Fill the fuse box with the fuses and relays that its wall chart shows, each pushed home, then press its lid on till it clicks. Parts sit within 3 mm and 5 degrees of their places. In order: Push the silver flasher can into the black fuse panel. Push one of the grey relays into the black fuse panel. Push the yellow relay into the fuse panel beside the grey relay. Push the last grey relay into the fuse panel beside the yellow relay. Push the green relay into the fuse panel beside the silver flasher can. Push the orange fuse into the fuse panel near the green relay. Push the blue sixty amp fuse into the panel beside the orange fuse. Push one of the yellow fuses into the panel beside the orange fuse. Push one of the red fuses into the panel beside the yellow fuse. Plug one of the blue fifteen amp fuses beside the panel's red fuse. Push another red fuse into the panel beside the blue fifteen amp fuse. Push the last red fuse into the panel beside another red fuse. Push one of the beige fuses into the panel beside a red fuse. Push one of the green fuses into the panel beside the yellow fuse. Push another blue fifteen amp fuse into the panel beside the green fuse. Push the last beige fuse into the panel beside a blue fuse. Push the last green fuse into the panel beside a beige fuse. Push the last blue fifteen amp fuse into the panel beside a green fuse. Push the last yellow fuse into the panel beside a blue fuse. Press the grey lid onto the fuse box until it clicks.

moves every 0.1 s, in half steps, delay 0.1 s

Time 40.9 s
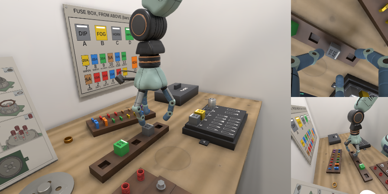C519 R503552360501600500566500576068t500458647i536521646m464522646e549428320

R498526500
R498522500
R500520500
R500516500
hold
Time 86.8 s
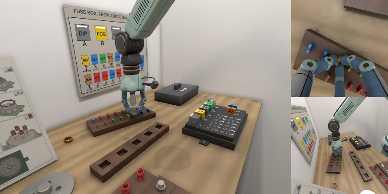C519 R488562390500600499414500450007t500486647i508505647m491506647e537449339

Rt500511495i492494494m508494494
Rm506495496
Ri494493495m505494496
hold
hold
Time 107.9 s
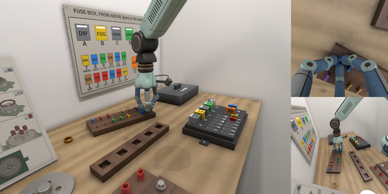C519 R501562398500600499415500448008t500488647i510506647m490506647e543447343

Rt500507496i493495495m508495495
Rt500509495i490493494m510493494
Ri492494495m508494495
hold
hold
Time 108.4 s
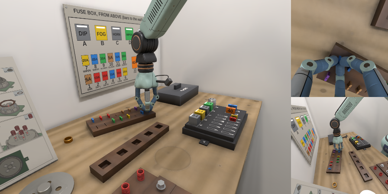C519 R501562398500600499415500448002t500488646i507505645m494505645e543447343

R502486498500502500500
R506474496500508500500
R519468489500522500500
R531470482500538500500
R541472476500552500500
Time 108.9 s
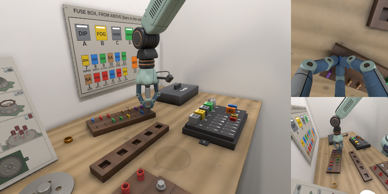C519 R504557396500600499409500458002t500488646i507505644m494505645e546442339

R548474473500562500500
R552476471500564500500
R554480469498566500500
R554482469498566500500
R552482469498566498500
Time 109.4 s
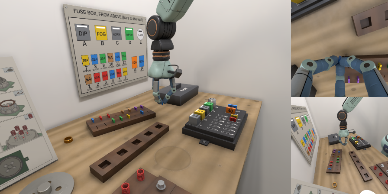C519 R517550388499600500401499516002t500488646i507505644m494505645e555431332

R552484471500566498500
R552486471500566500500
R554486471500566500500
R554488471498566498500
R554490469498566498500
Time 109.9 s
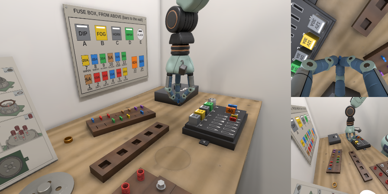C519 R531546380500600500429500570002t500488646i507505644m494505645e563423324

R554492469498566500500
R552494469500566500500
R552494471500566500500
R552496471500566498500
R554500469498566498500
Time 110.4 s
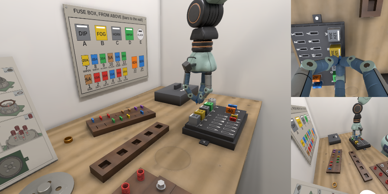C519 R546544372499600500483500599002t500488646i507505644m494505645e570418317

R554504469498566500500
R554506469500566500500
R552514471500564498500
R550522471500562498500
R541532476500552500500
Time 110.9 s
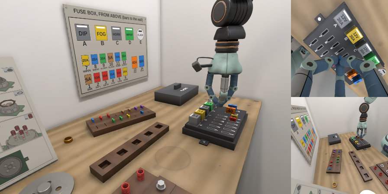C519 R560547364500600500544500590002t500488646i507505644m494505645e574415312

R531538482500538500500
R519538491500522498500
R506530496
R500516498500502500500
hold
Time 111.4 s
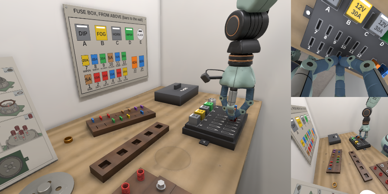C519 R566555361500600500564500577002t500488646i507505644m494505645e573417317

hold
R500504500t500511495i490493494m509492494
R500508500500500500500t500518489i481488486m518487485
R500510502t500524484i475484478m525483477
R500512500t500524484i474484477m526484477
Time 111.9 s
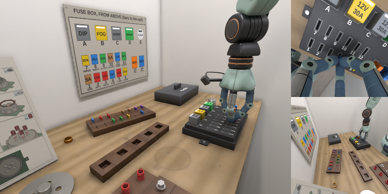C519 R566556360500600500565500576001t500489646i506505644m494505644e573418319

R500514500
R502516500i475484478
R502522502
R500526500
R500520500
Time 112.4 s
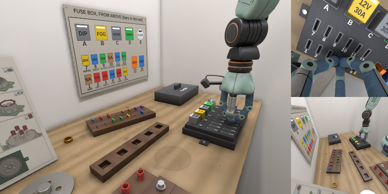C519 R566559361500600500565500576000t500490645i505505644m495505644e572419322

Rt500522486
R502518502
hold
R502516502t500517490i481487484m520487484
R502510502t500506497i493495496m507495496
R502502502t500499500i501500500m499501500
R500500500t500497500i502502500m498502500
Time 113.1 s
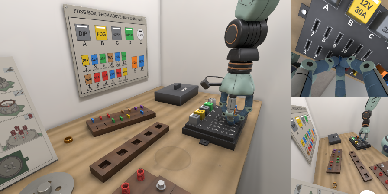C519 R566559361500600500565500576001t500490644i505505644m495505644e572419322

R500500500t500497500i503502500m497502500
R500498500
R500494500
R500484500t500501500i501501500
R496472502500498500500t500501500i502501500m498501500
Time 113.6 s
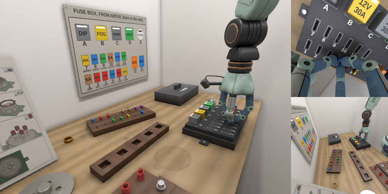C519 R566558361500600500565500576009t500486645i509507644m491508644e573418320

R480462507500484500500t500498501i504501501m495501501
R459460512500468500500t500496501i505501502m494501502
R437468516500452500500t500496501i505501502m495501502
R423476522500440500500t500497501
R417484523500436500500
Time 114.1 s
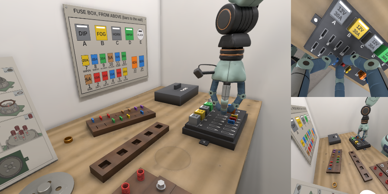C519 R558550363500600500546500589017t500483646i513509646m486509646e572416314

R417488523498434500500m499500500
R415492523498434502500
R415496523500434502500i501500500
R415498523500434502500
R415498523500434502500
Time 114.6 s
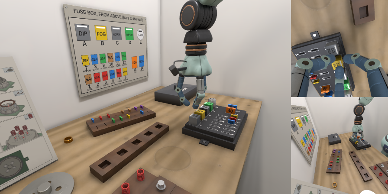C519 R533546370501600500480501598020t500482646i515509646m485509646e562421320

R417500523500434502500
R417502523500434500500
R415504523500434500500
R415504523500434502500
R415506523500434502500
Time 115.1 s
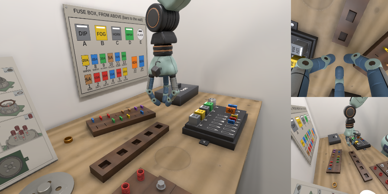C519 R510547376501600499426501568020t500482646i516509646m485509646e551430326

R417506523500434502500
R415508523500434502500
R417510523502434502500
R417510523502434502500
R417510523500434502500
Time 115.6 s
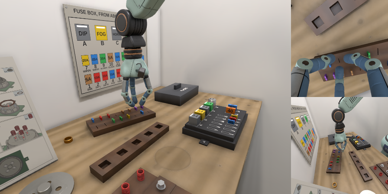C519 R489548382501600499402501518020t500482646i516509646m485509646e541439331

R417514521500436500500
R423518522500438500500
R431518518500446502500
R445518515502458502500
R465520510502472502500
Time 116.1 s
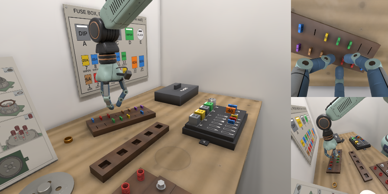C519 R468552388501600499408501461020t500482646i516509646m485509646e529457337

R482520505500484502500
R492512502500494502500
hold
hold
hold
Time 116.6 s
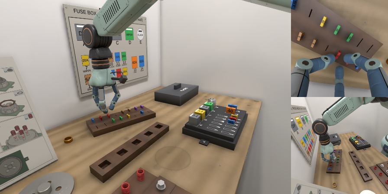C519 R462556389500600499415500448020t500482646i516509646m484509646e526463338

R500510502
R500518502500502500500
R500522500
R500522500
R500518500
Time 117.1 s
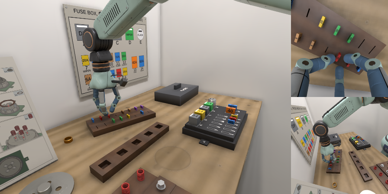C519 R462559389500600499414500449020t500482646i516509646m484509646e525465339

R500514500
hold
hold
Rt500504500i496498500m504498500
hold
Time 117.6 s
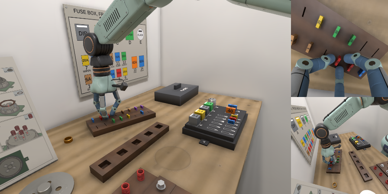C519 R462562389500600499414500449020t500482646i516509646m485509646e525466339

Rt500505500m504498500
Rt500504500i496498500m504498500
Rt500504500i496498500m504498500
Ri496498500m504497500
Rt500501499i499499499m502499499
